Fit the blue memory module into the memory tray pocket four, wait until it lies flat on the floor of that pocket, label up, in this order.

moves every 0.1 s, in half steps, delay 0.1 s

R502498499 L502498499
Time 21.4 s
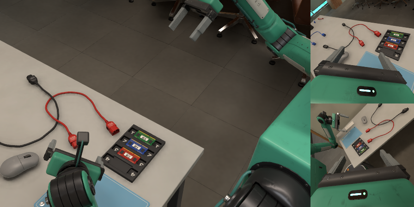C545 R523645464442562448455528584110e620676504 L454678381483552584590543492110e498723290

R495500485504496501500
R483504464510488498500
R469512443514484497500
R460522429516480498500
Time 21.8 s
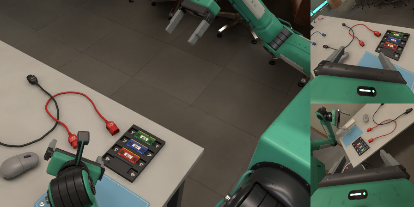C545 R520646459445565448450525583110e616675504 L454678381483552583590543492110e498723290

R456534425518478498500
R455544423518480498500
R457554422518480498500
R459560428516478498472
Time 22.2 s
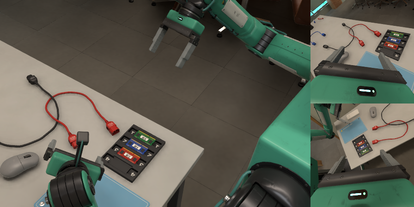C545 R510655442455574449437515577110e601674500 L454679381483552583590543492110e498723290

R461566433516478498500
R464574436519480500500
R468578441519480500500e454524466
R470582447518480498500
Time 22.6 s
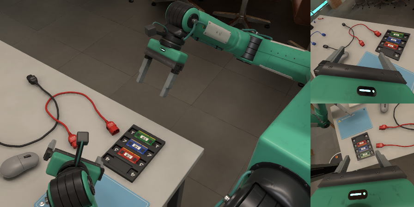C545 R501671427464581453426506567082e588676493 L454679381483552583590543492110e498723290

R472586451516482498500
R476588456513484500500
R481586464508490499500
R484578472
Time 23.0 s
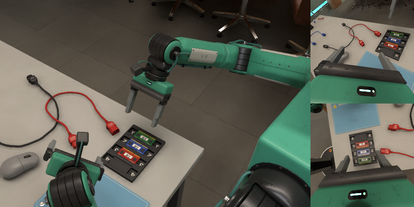C545 R494691417472586458417500556082e580682486 L454679381483552583590543492110e498724290

R489564481
R495548487
R498528494
R501510497
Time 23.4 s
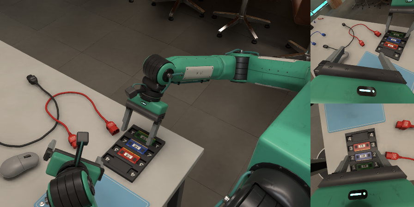C545 R492704413472587459417500556082e580688482 L454679381483552584590543492110e498724290

hold
hold
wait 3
R504496501
hold
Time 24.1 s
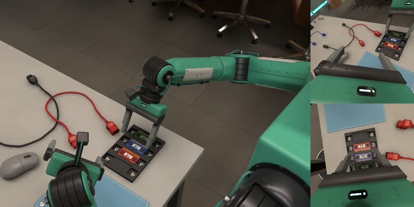C545 R492705413472587459417500556082e580689482 L454679381483552584590543492110e498724290

hold
R503502501
R503526503
R505550502
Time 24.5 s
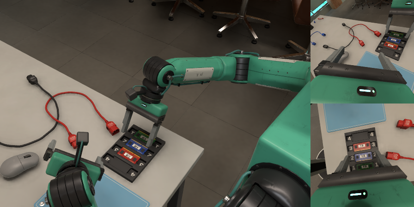C545 R492705413472587459417500556082e580689482 L454679381483552584590543492110e498724290

R504546501
R503528501
R502516499e507516491
R502512499e505514492
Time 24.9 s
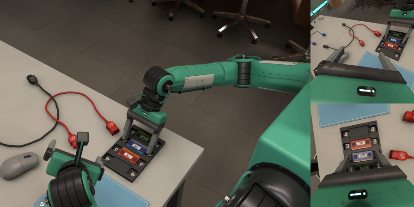C545 R492714413472587459417500556082e583693481 L454679381483552584590543492110e498724290

Re501504497
hold
hold
R503498501498500501482
hold
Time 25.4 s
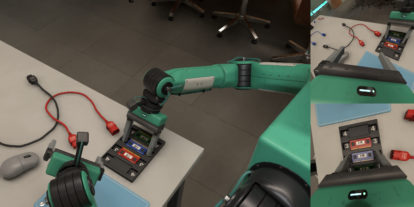C545 R492716413472587459417500556082e584695480 L454679381483552584590543492110e498723290

R502498499500500500500
hold
R504492499
R504482501500500500495
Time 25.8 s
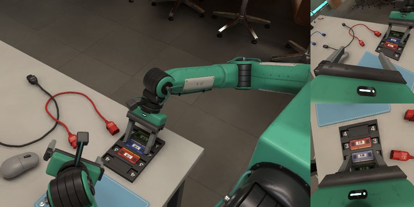C545 R492716413472586458417500556067e584695480 L454679381483552584590543492110e498723290

R499474496
R490472484
R480476469
R473484454
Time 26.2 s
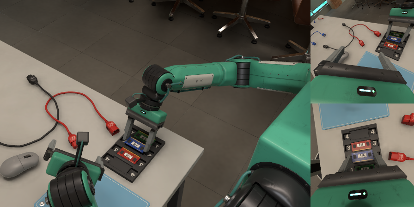C545 R491711412472586458417500556067e581693480 L454678381483552584590543492110e498723290

R468492446
R465500445
R470508453
R480514469
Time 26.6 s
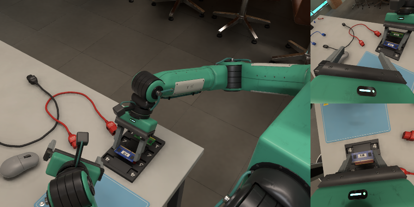C545 R483710400473587458417501556067e571691473 L454679381483552584590543492110e498723290

R492512484
R500504494
hold
hold
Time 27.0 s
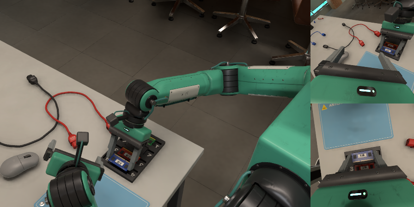C545 R480712396472587458417500556067e568692469 L454679381483552584590543492110e498723290

R502504499
R500508500
R501508502
R503508501
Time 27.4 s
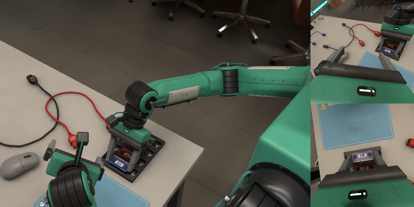C545 R480714396472587458417500556067e569692469 L454679381483552584590543492110e498723290

R503508501
R502508499
hold
hold
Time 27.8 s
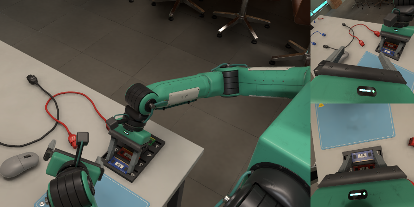C545 R480716396472587458417500556067e569693469 L454679381483552584590543492110e498723290

hold
R504498501500500500515
hold
hold
hold
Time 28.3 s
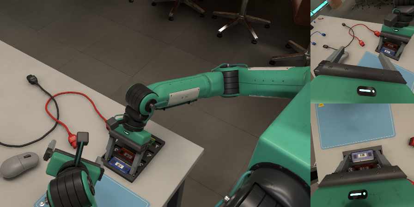C545 R480716396472587458417500556082e569693469 L454679381483552584590543492110e498723290

R502490499
R502478499
R503460503
R507440508
R514424516500500500528e492472513
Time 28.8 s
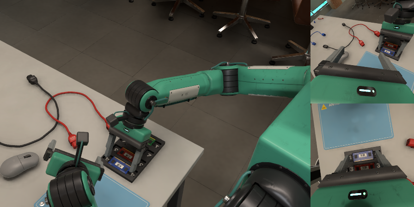C545 R480711396472587458417500556082e568691470 L454679381483552584590543492110e498723290

R520414525e494468519
R521418529e497466522
R520432525
R514456516
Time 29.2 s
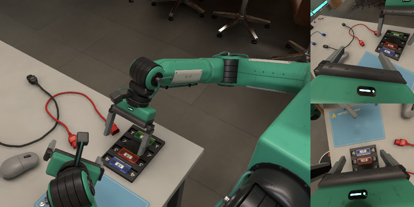C545 R484694401472586458417500556110e567684474 L454679381483552584590543492110e498724290

R509480507
hold
hold
hold
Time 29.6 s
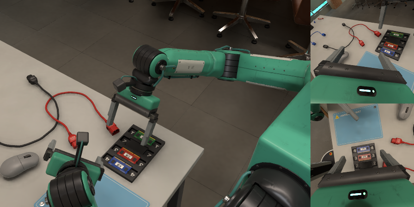C545 R485688403472587458417500556110e567681476 L454679381483552584590543492110e498723290

R502498499
hold
hold
hold
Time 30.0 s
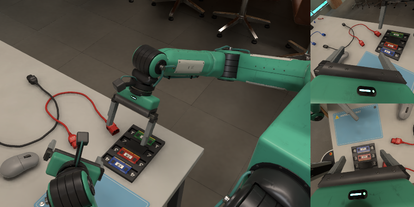C545 R485688403472587458417500556110e567681476 L454679381483552584590543492110e498723290

hold
hold
hold
hold
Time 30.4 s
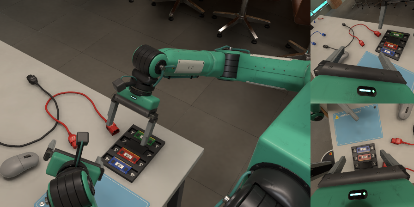C545 R485688403472587458417500556110e567681476 L454679381483552584590543492110e498723290

hold
hold
hold
hold
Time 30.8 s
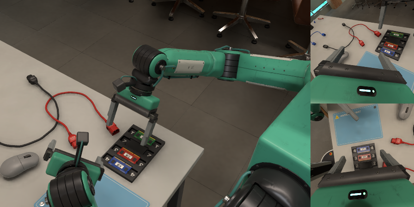C545 R485688403472587458417500556110e567681476 L454679381483552584590543492110e498723290

done
